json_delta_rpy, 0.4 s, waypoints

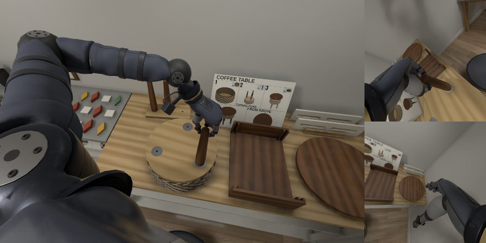R 442 -303 1451, 0 0 -100, 100 0 0, 96, tips 15 -12 123, 21 106 124, 4 106 125, -13 107 122, -28 104 102. L 419 183 1168, 0 1 -100, -25 97 1, 10, tips 17 -29 124, 15 -64 126, 6 -45 66, -10 -41 59, -21 -40 53. Base. Head 37 52. Camera 110 45 1642, 49 37 -78, 60 -80 0

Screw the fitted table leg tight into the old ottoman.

{"right": {"position": {"x": 0.2, "y": 0.2, "z": -0.2}, "thumb": {"thumb_x": 0.0, "thumb_y": 0.1, "thumb_z": 0.0}}, "left": {"position": {"x": -0.7, "y": 0.3, "z": -0.2}, "rotation": {"roll": 0.1, "pitch": 0.3, "yaw": -44.6}, "grip": 0.00, "thumb": {"thumb_x": 1.0, "thumb_y": -34.0, "thumb_z": -14.0}, "index": {"index_x": 6.7, "index_y": 35.1, "index_z": -16.8}, "middle": {"middle_x": 0.0, "middle_y": 0.0, "middle_z": -2.7}, "ring": {"ring_x": 0.0, "ring_y": -0.8, "ring_z": -2.2}, "little": {"little_x": 0.3, "little_y": -0.4, "little_z": -1.8}}, "head": {"pan": -0.1, "tilt": 0.0}}
